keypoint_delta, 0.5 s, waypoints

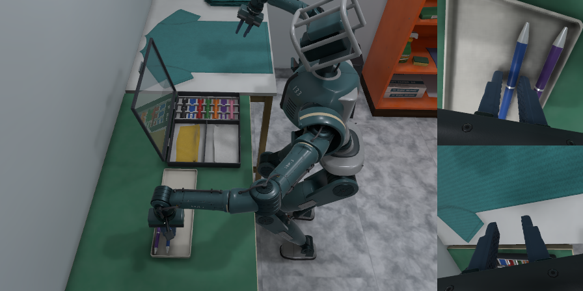R 107 940 1539, -38 92 6, 92 39 -11, 30. L -166 1127 605, -1 100 0, -100 -1 0, 20. Base. Camera 1148, 0 75 66, 100 0 0

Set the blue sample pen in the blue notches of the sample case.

R500500500 L500503500520500500480499500
